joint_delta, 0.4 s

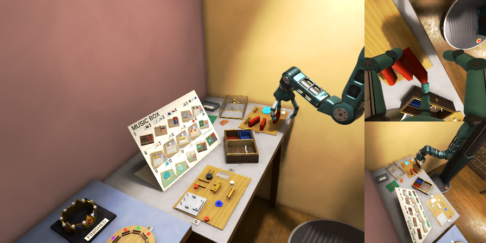R joints 13 4 112 -22 -83 -148, 428 -125 88, 0 0 -100, -65 76 0, 87, tips 0 -56 153, 40 23 152, -47 27 153. Torso joints 763. Base. Camera -16 1024 734, 63 -61 -48, -73 -67 -10

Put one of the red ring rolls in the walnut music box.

R436517479481497524485t500504500i501500500m505497500
